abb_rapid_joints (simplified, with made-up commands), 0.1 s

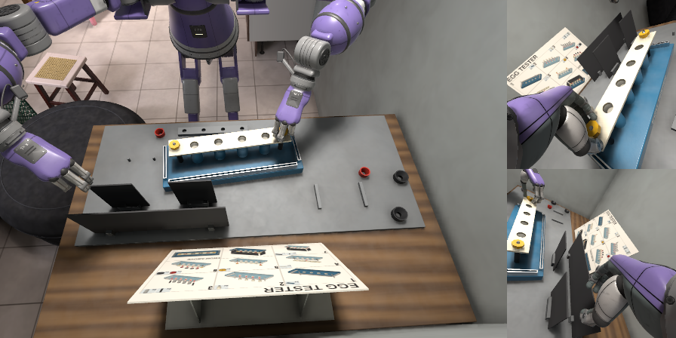R joints 123 41 -83 54 113 -74 -47, 649 -243 233, 0 0 -100, 53 85 0, 38, tips 15 20 124, 24 73 126, 6 74 125, -10 40 66. L joints 139 79 -117 123 78 -48 20, 466 257 141, -1 1 -100, -88 47 1, 34, tips 15 -22 125, 24 -71 125, 6 -71 125, -10 -40 66. Torso joints 410. Base. Camera 966 133 797, -49 4 -87, 6 100 1
T_ROB_R: MoveAbsJ [122.6,40.9,-82.9,53.7,113.4,-74.0,-46.6], v10, fine, tool0;
T_ROB_R: g_MoveTo 38.4;
T_ROB_R: Set_thumb [14.7,20.0,124.0];
T_ROB_R: Set_index [23.9,73.3,125.5];
T_ROB_R: Set_middle [6.2,73.5,125.3];
T_ROB_R: Set_ring [-10.3,40.0,66.2];
T_ROB_L: MoveAbsJ [139.5,78.6,-117.0,123.0,78.3,-48.1,20.3], v10, fine, tool0;
T_ROB_L: g_MoveTo 33.7;
T_ROB_L: Set_thumb [14.8,-22.4,124.5];
T_ROB_L: Set_index [23.9,-70.8,125.2];
T_ROB_L: Set_middle [6.4,-71.5,125.0];
T_ROB_L: Set_ring [-9.7,-40.3,65.8];
Set_torso [410.3];
Set_base [0.0,0.0,0.0];

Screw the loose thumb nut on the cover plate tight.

T_ROB_R: MoveAbsJ [122.6,40.8,-82.9,53.6,113.4,-74.0,-46.7], v20, fine, tool0;
T_ROB_R: g_MoveTo 38.6;
T_ROB_R: Set_thumb [14.1,19.7,124.7];
T_ROB_R: Set_index [24.1,73.8,125.5];
T_ROB_R: Set_middle [6.3,74.1,125.2];
T_ROB_R: Set_ring [-10.3,40.0,66.3];
T_ROB_L: MoveAbsJ [137.7,76.6,-115.4,129.5,59.5,-58.7,56.2], v300, fine, tool0;
T_ROB_L: g_MoveTo 33.6;
T_ROB_L: Set_thumb [14.4,-22.6,124.7];
T_ROB_L: Set_index [23.9,-70.9,125.2];
T_ROB_L: Set_ring [-9.7,-40.5,66.2];
